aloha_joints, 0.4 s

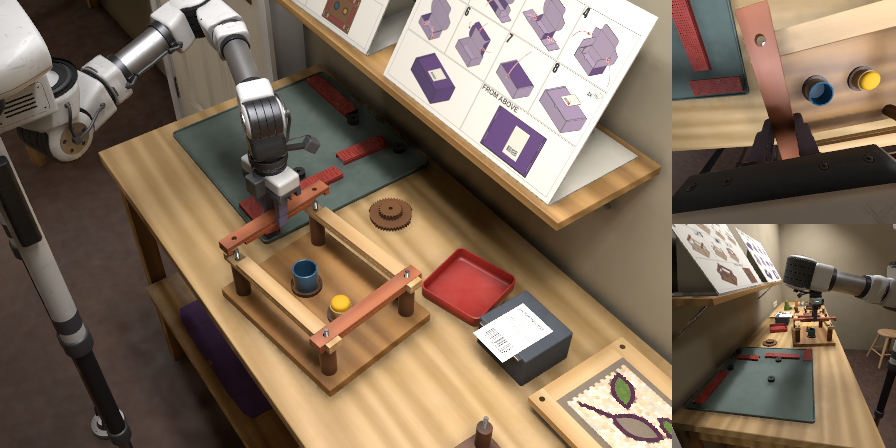R joints -18 103 86 124 77 86 -114, 519 -280 964, 0 0 -100, 14 -99 0, 27. Torso joints 642. Base. Camera 49 -1279 2018, 37 61 -70, 83 -55 -4
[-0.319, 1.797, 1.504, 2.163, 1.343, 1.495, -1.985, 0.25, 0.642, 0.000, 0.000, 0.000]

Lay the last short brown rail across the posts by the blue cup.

[-0.315, 1.793, 1.522, 2.169, 1.363, 1.486, -1.992, 0.00, 0.642, 0.000, 0.000, 0.000]
